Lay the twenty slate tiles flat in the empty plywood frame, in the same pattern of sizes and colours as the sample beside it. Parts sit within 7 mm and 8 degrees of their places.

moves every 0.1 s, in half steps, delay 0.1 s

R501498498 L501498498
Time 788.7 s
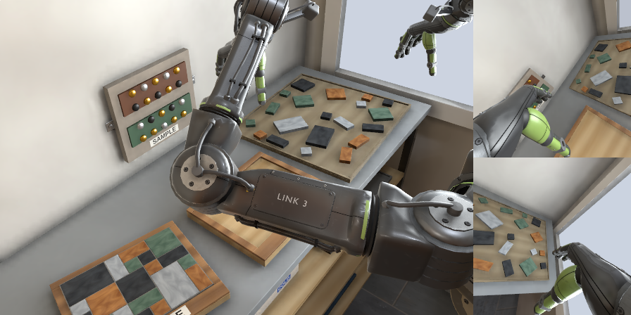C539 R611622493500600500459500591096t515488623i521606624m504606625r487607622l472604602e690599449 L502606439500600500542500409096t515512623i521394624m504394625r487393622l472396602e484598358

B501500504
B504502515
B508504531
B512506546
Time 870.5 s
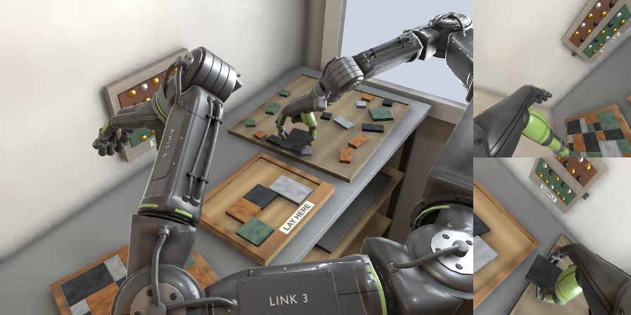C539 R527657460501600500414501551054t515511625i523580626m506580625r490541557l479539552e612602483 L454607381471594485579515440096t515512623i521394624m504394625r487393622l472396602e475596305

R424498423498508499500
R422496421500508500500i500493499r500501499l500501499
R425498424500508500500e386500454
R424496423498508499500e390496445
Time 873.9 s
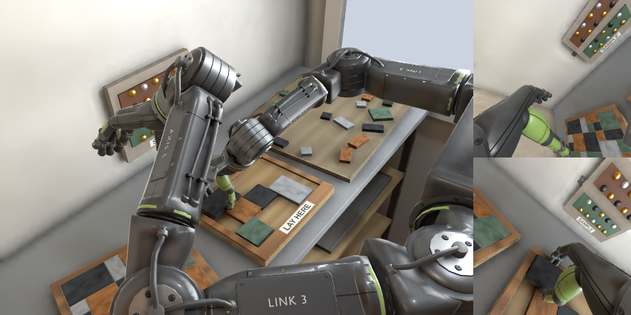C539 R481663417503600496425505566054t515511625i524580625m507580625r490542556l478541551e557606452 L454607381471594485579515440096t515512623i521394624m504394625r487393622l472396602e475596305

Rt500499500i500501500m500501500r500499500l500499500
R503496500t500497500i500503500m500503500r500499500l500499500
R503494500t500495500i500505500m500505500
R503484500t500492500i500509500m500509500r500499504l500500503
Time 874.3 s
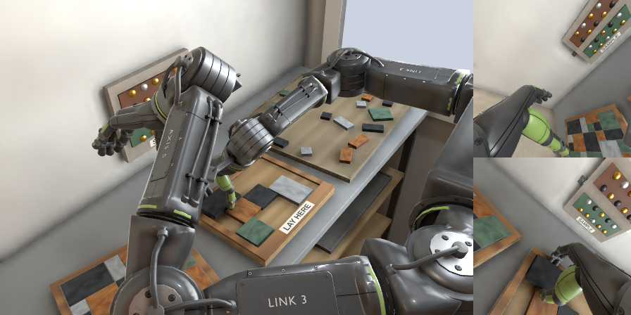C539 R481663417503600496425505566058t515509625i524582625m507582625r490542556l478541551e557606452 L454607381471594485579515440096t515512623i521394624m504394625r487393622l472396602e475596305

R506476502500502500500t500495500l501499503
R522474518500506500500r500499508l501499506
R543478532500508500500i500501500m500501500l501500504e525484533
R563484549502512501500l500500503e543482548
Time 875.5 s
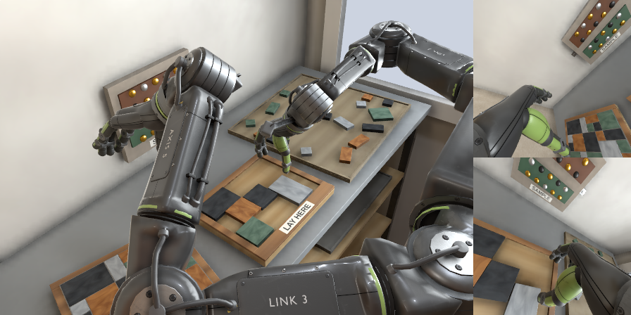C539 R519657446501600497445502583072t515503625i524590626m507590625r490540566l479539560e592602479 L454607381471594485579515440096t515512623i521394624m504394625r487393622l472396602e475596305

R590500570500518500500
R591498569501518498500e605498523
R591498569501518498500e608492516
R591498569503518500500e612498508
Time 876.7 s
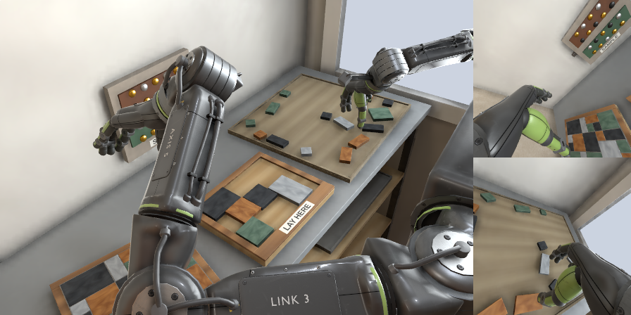C539 R578658491499600499482500598072t515503625i524590626m507590625r490540566l479539560e662604472 L454607381471594485579515440096t515512623i521394624m504394625r487393622l472396602e475596305

R585500564503516500500
R576510556503514500500
R563520546503514500500
R540526530500510500500
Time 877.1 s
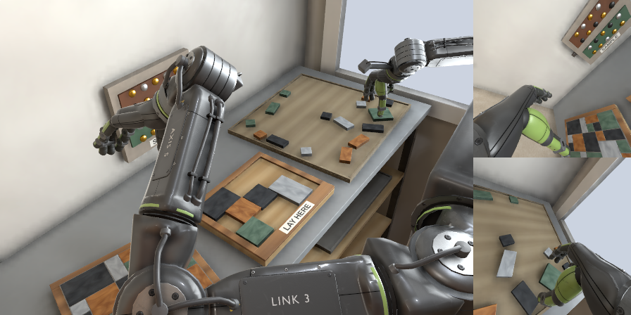C539 R596660504499600501494499600072t515503625i524590626m507590625r490540566l479539560e673603463 L454607381471594485579515440096t515512623i521394624m504394625r487393622l472396602e475596305

R521528515500506500500
R507516503
hold
R500498497
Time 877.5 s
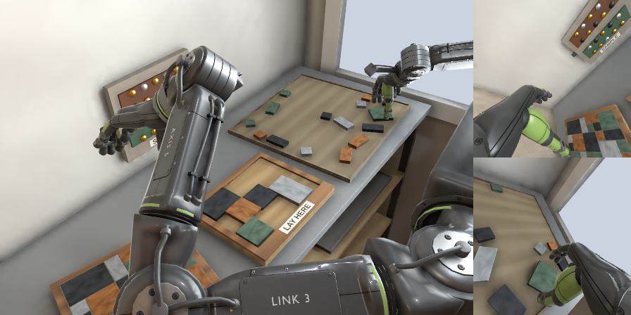C539 R600664507499600501498499600072t515503625i524590626m507590625r490540566l479539560e674603462 L454607381471594485579515440096t515512623i521394624m504394625r487393622l472396602e475596305

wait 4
R498498496
hold
R498498496
hold
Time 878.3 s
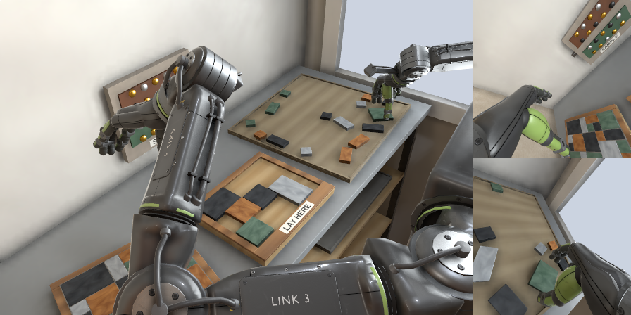C539 R600665507499600501498499600072t515503625i524590626m507590625r490540566l479539560e674603463 L454607381471594485579515440096t515512623i521394624m504394625r487393622l472396602e475596305

hold
R500504497t500504500i500496500m500495500
R500512497
R500516497t500504500i500496500m500495500
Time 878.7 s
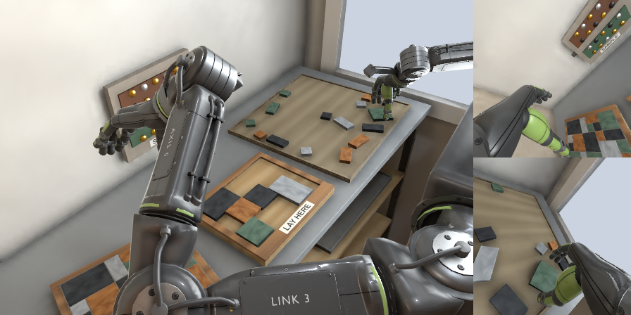C539 R599666506499600501498499600068t515505625i524588626m507588625r490540566l479539560e673603463 L454607381471594485579515440096t515512623i521394624m504394625r487393622l472396602e475596305

R500514497t500504500i500495500m500495500
Rt500504500m500495500
Rt500504500i500495500m500495500
Rt500504500i500495500m500495500
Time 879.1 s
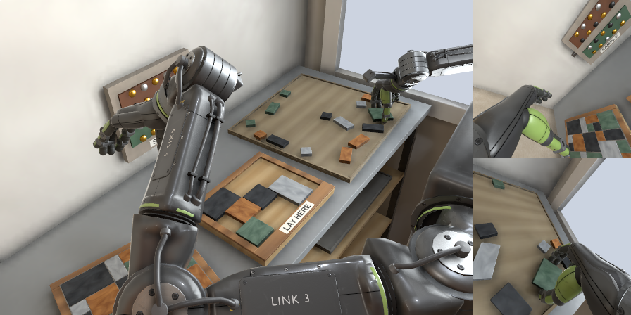C539 R599668506499600501498499600058t515509625i524583626m507582625r490540566l479539560e673603463 L454607381471594485579515440096t515512623i521394624m504394625r487393622l472396602e475596305

Rt500499500i500495500m500499500
Rt500501500i499500500
Rt500506500i499499500m500497500l500500499
Rt501512499i499497499m500495499r500500497l500500497
Rt501515499i500494500m499494499l501500497
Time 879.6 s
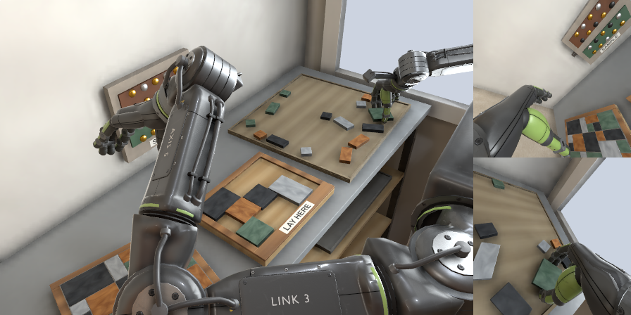C539 R599668506499600501498499600056t515509625i523580626m507580626r490540566l479539560e673603463 L454607381471594485579515440096t515512623i521394624m504394625r487393622l472396602e475596305

R501488498i500494499
R500474497t500514499i500492500m499492499r500500497l501501497
R488460490503494500500i500492499
R472452480503488500500r500500497
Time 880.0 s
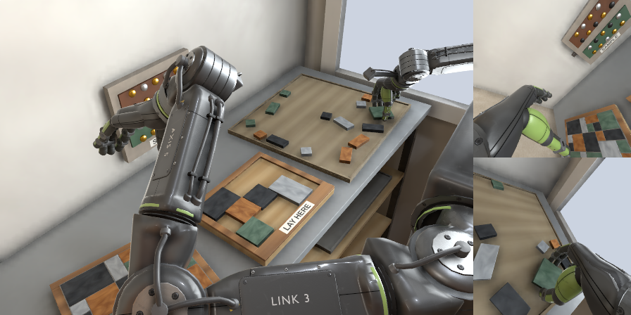C539 R599665506499600501497499600054t515511624i524580626m506580626r491540562l480539556e674603463 L454607381471594485579515440096t515512623i521394624m504394625r487393622l472396602e475596305

R451458465503484500500r499500497l500500498
R431470452503480500500
R416484442502478501500m500493498r500501497l500500498
R410492437502476501500
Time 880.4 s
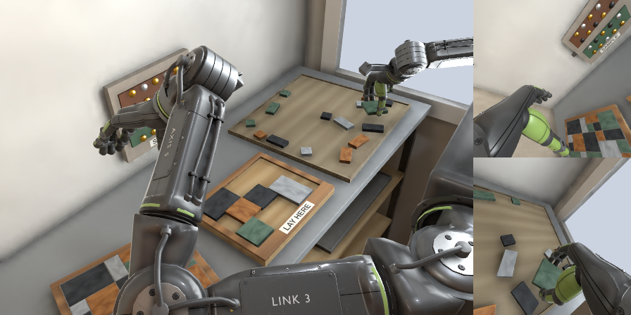C539 R587658499499600503484497599054t515511625i524579625m506579626r490540559l479540553e666604469 L454607381471594485579515440096t515512623i521394624m504394625r487393622l472396602e475596305

R409496434503476500500e423500548
R409498434503476500500r499501499l500501499e412494545 Le501496498
R408496436502476501500e406494540
R411496435502476501500e403498534
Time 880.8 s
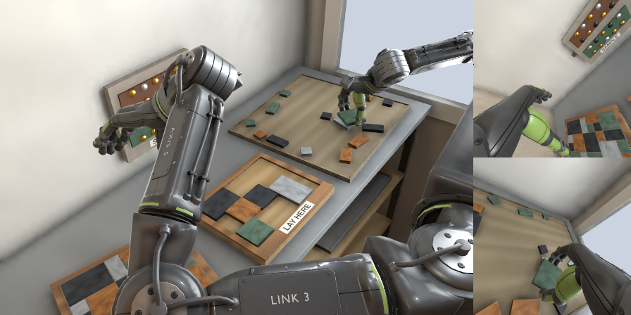C539 R567658485498600505467495594054t515510625i524579625m506579625r490541557l479540552e648603479 L454607381471594485579515440096t515512623i521394624m504394625r487393622l472396602e475596305

R411496435503476503500r500501499l500501499e399498526
R410498437503476503500e397498519
R411498435502476501500e395500512
R411498435502476501500e398500505
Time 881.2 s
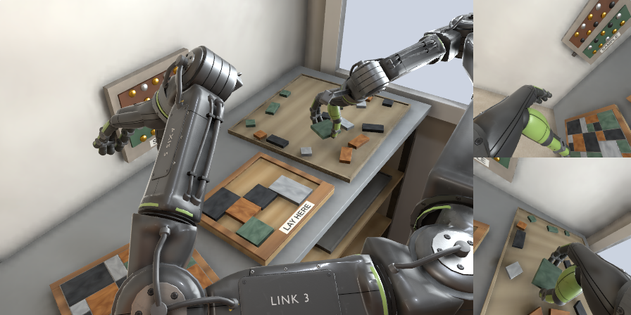C539 R547658472497600506451493587054t515510625i524579625m506579625r490542556l478541551e625603484 L454607381471594485579515440096t515512623i521394624m504394625r487393622l472396602e475596305

R411496435503476503500e396502498
R411496438503476503500e402500490
R411496438500476503500e405500484
R415498439500478503500e411502479
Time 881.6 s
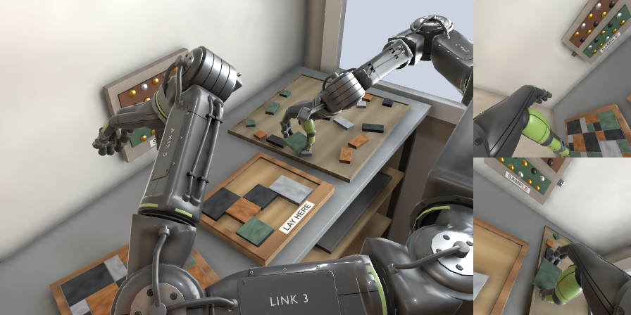C539 R527658459495600507436491576054t515510625i524579625m506579625r490542556l478541551e604603482 L454607381471594485579515440096t515512623i521394624m504394625r487393622l472396602e475596305

R426502445502480504500e422504478
R437506454502482504500
R456508469502488501500
R472512480500494500500
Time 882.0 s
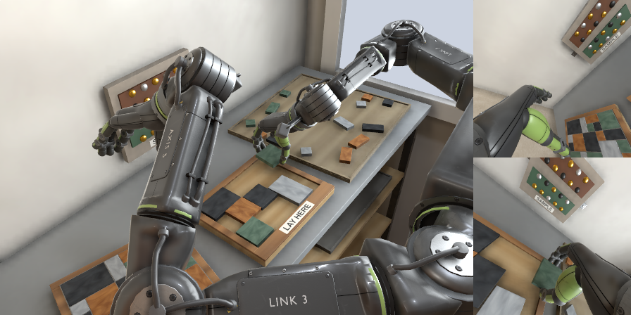C539 R511659449492599507426490566054t515510625i524579625m506579625r490542556l478541551e590604478 L454607381471594485579515440096t515512623i521394624m504394625r487393622l472396602e476596305

R488510490499496502500
R498502496
hold
hold
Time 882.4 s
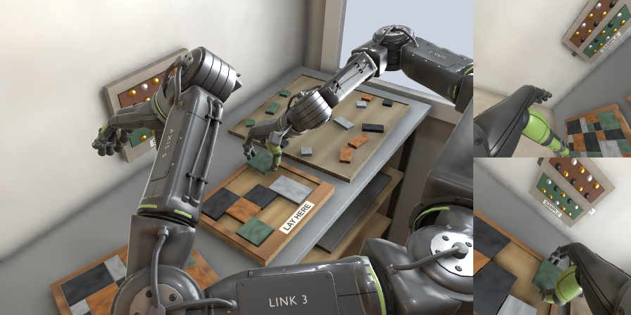C539 R508661447492599506425490565054t515510625i524579625m506579625r490542556l478541551e588605477 L454607381471594485579515440096t515512623i521394624m504394625r487393622l472396602e476596305

hold
hold
R504498501
R506498502
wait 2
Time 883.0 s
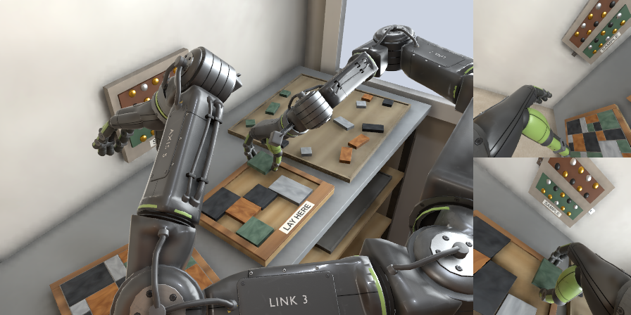C539 R508661447492599506425490565054t515510625i524579625m506579625r490542556l478541551e589605477 L454607381471594485579515440096t515512623i521394624m504394625r487393622l472396602e476596305

hold
R500500503501500498500
R499502502
R500508500
R502514501
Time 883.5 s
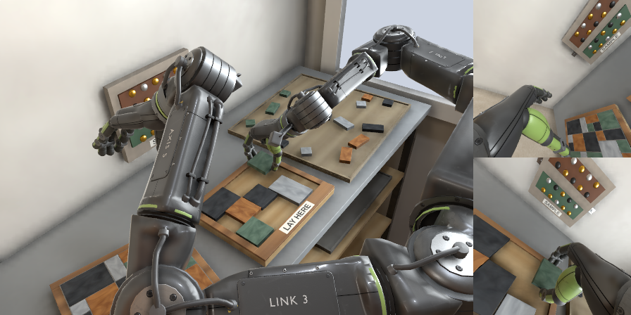C539 R508661447493599507424490565054t515510625i524579625m506579625r490542556l478541551e588606477 L454607381471594485579515440096t515512623i521394624m504394625r487393622l472396602e476596305

R502512504
R502508507
hold
hold
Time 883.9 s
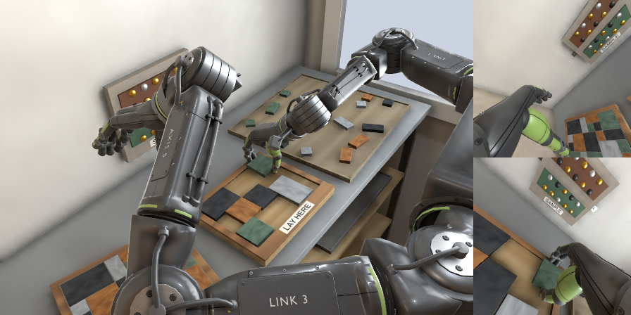C539 R508664448493600507424490565054t515510625i524579625m506579625r490542556l478541551e589607477 L454607381471594485579515440096t515512623i521394624m504394625r487393622l472396602e476596305

hold
Rt500507500i499497500m500497500
Rt499500500i500500501m500499500
Rt500498500i500502500m500502500
R503496500t500496500i500504500m500504500
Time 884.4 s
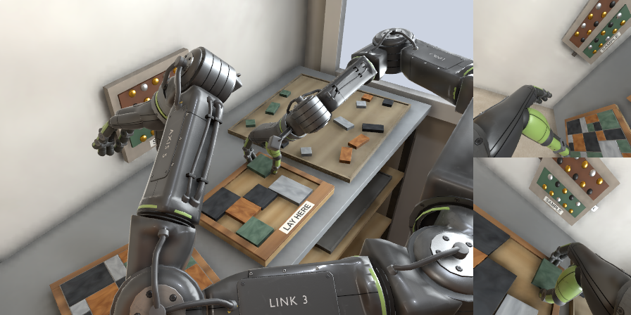C539 R508664448493599507424490565056t515509625i524580626m506580626r490542556l478541551e589607477 L454607381471594485579515440096t515512623i521394624m504394625r487393622l472396602e476596305

R503490500t500492500i500510500m500510500r500499502l500499501
R503484500t500495500i500509500r500497503l501497503
R503478500t500498500r500498506l500498505
R501476498l500499503
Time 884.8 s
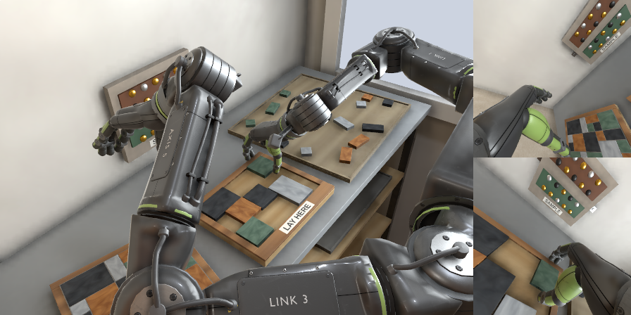C539 R508662448493599507424490565071t515503625i524589626m507589626r490540558l478539553e589606477 L454607381471594485579515440096t515512623i521394624m504394625r487393622l472396602e476596305

R501484498r500500503l500500502
Ri500499500r500500502l501501503
R503498500r500500502
Rr500500502
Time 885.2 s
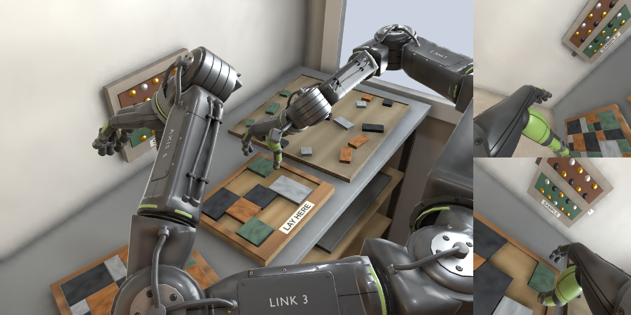C539 R508660448493599507424490565071t515504625i524590626m507590626r490540563l479539557e589605477 L454607381471594485579515440096t515512623i521394624m504394625r487393622l472396602e476596305

Rr500500502l500500501
Rt500499500i499503500m499494499
Rt500494500i496508500m498477491
Rt500488499i494513499m499458469
Rt500486498i493513498m500461455r500500501l500499501
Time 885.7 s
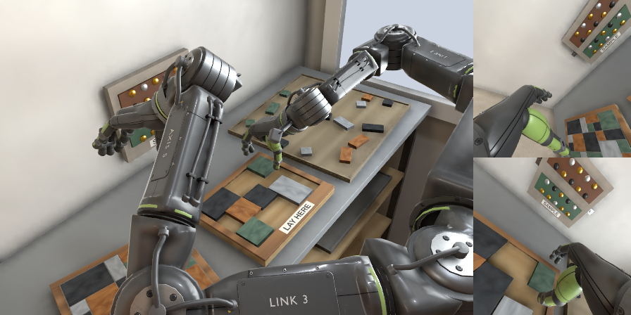C539 R508660448493599507424490565069t515500625i522595626m505575621r490540565l478540558e589605477 L454607381471594485579515440096t515512623i521394624m504394625r487393622l472396602e476596305

Ri495508498m502478460
Rt500494499
Rm501499492
hold
